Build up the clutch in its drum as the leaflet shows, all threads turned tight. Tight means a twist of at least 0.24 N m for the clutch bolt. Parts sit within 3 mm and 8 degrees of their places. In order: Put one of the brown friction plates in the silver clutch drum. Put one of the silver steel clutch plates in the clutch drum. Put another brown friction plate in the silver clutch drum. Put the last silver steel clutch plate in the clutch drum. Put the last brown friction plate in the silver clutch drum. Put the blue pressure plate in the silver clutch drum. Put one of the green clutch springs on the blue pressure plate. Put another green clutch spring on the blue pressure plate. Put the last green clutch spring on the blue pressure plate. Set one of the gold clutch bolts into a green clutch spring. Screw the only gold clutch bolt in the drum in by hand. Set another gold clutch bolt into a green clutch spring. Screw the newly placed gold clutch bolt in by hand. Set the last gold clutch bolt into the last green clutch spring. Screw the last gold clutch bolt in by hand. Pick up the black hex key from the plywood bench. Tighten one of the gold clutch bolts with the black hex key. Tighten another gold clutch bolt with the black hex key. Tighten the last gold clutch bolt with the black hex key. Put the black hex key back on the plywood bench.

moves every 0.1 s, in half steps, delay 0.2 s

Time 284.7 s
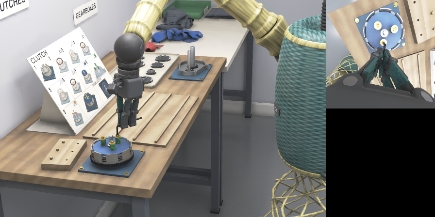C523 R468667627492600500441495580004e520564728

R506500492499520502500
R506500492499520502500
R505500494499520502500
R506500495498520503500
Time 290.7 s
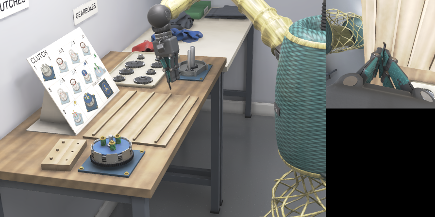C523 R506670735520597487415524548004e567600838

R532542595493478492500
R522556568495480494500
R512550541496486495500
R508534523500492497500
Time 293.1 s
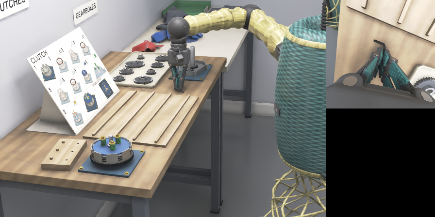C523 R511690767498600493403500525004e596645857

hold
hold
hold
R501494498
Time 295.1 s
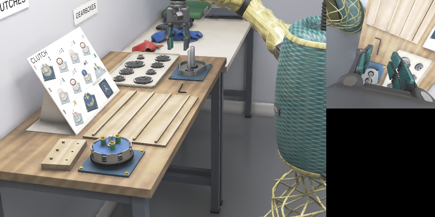C523 R512649767498600493403500525050e590630854

hold
hold
hold
hold
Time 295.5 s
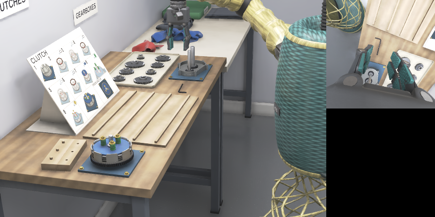C523 R512649767498600493403500525050e590630854

hold
hold
hold
hold
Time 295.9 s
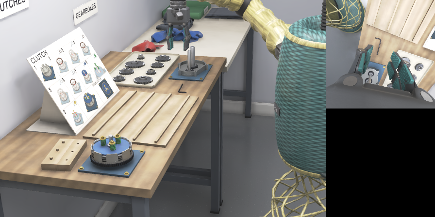C523 R512649767498600493403500525050e590630854

done
